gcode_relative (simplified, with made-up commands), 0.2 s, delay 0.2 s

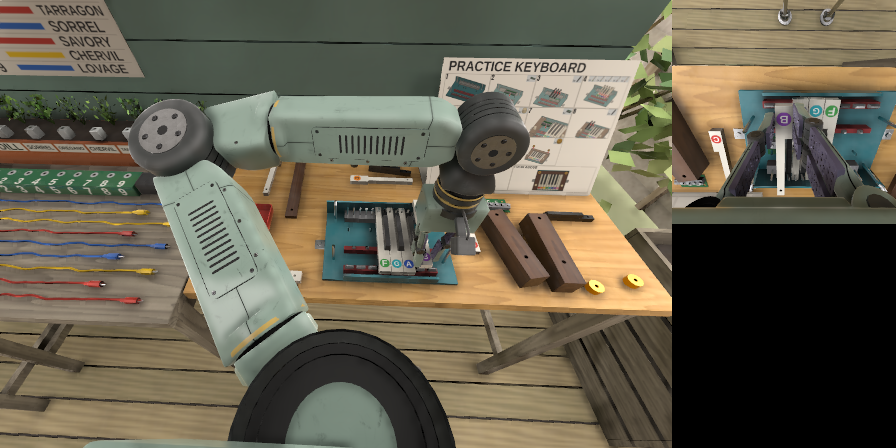R 503 -154 79, 0 0 -100, 0 100 0, 22. Base. Camera 232 3 496, 62 2 -78, 4 -100 0

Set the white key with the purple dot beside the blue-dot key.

G91 G1 X0.0 Y0.0 Z-0.6 A-0.2 B-0.2 C0.0 S0.0
